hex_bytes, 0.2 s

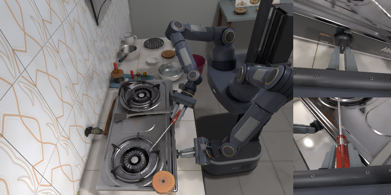R 60 803 682, -49 57 -66, -80 0 60, 25. L 75 868 514, -80 55 23, 5 -31 95, 10. Base. Camera 932, -8 69 72, 99 11 0

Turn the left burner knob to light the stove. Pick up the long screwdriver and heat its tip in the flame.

75E803717800800800FF97FD7FD7FE7027FC69BFFF800800800
